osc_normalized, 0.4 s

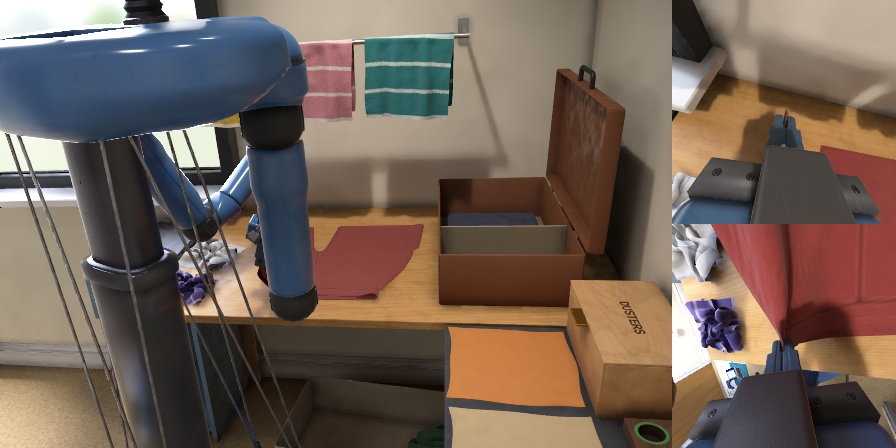R 310 76 867, 1 38 -93, 41 -85 -34, 5. L 689 266 976, 71 36 -61, 45 -89 0, 4. Base. Camera -700 -862 1516, 76 52 -38, 54 -84 -8

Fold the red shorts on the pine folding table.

[0.000, 0.000, 0.000, 0.000, 0.000, 0.000, 0.91, 0.000, 0.000, 0.000, 0.000, 0.000, 0.000, 1.00, 0.237, -0.500, -0.003]
